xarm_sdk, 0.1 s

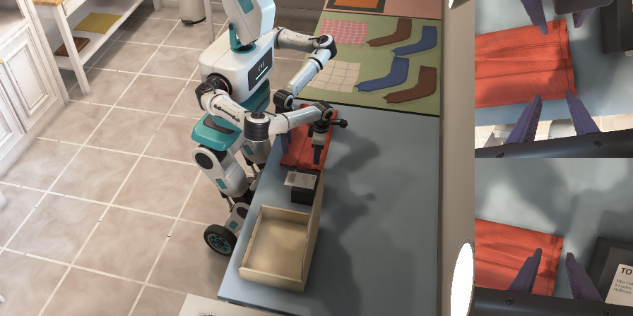R 445 -93 71, -6 6 -100, 27 -96 -7, 46. L 309 -94 79, 3 9 -100, 23 -97 -8, 47. Base. Camera 953 -1439 1452, -40 60 -69, 86 50 -7
right.set_servo_cartesian([444.9, -93.3, 71.1, -175.7, 2.4, 15.9])
right.set_gripper_position(307)
left.set_servo_cartesian([309.4, -94.2, 78.6, -175.3, -2.7, 12.8])
left.set_gripper_position(310)
base.move(0.0, 0.0, 0.0)

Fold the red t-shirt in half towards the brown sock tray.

right.set_servo_cartesian([445.3, -92.0, 62.1, -175.7, 2.3, 15.3])
left.set_servo_cartesian([311.6, -103.1, 69.6, -175.5, -2.6, 12.9])
